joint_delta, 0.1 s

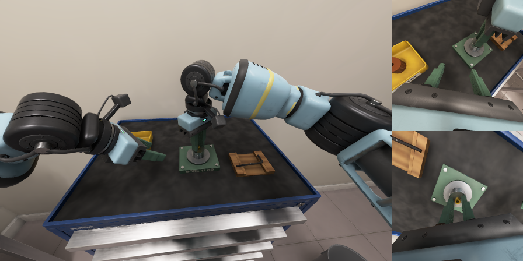R joints 126 17 -82 86 -83 101 -149, 523 -50 66, 0 0 -100, -62 78 0, 19. L joints 117 47 -73 126 -102 67 32, 485 82 92, 43 -52 -74, -77 -64 0, 60. Torso joints 391. Base. Head -6 35. Camera 207 -9 351, 81 -9 -58, -11 -99 0

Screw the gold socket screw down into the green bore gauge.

R500500500500500500500481 B500500500
